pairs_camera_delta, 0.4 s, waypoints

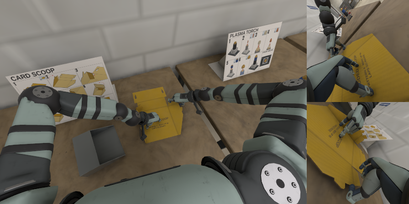R 131 10 757, -21 35 92, -96 -24 -13, 32, tips 12 8 92, 13 70 91, 5 36 63, -8 34 55. L 2 125 692, 1 52 85, -85 46 -27, 49, tips 12 4 104, 12 -78 107, 5 -37 58, -9 -34 52. Base. Head -13 58. Camera 666, 0 -53 -85

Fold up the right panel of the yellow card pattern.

R: position x=-13 y=-8 z=-20 rotation rx=+0.1 ry=-2.3 rz=+1.0 grip=-5 thumb thumb_x=+4 thumb_y=+4 thumb_z=-2 index index_x=+0 index_y=+0 index_z=+0 middle middle_x=+0 middle_y=+0 middle_z=+0 ring ring_x=+0 ring_y=+0 ring_z=+0 | L: position x=-3 y=+7 z=+8 rotation rx=-0.4 ry=-0.4 rz=+0.3 grip=+2 thumb thumb_x=+1 thumb_y=+0 thumb_z=+0 index index_x=+1 index_y=-4 index_z=-1 middle middle_x=+0 middle_y=+0 middle_z=+2 ring ring_x=+0 ring_y=+0 ring_z=+2 | base forward=+0 left=+0 turn_left=+0.0
